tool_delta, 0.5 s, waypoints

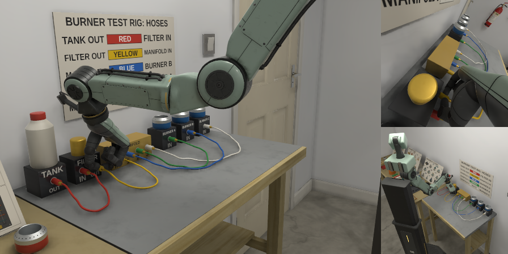R -255 357 906, -28 95 -12, 63 28 72, 0, tips 22 42 128, 25 68 131, 8 54 76, -13 52 67. Base. Camera 383, -1 25 97, 100 2 0

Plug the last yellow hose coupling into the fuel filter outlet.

R511499501499500506501t505523487i505477483m500500500r500499500 B500500500
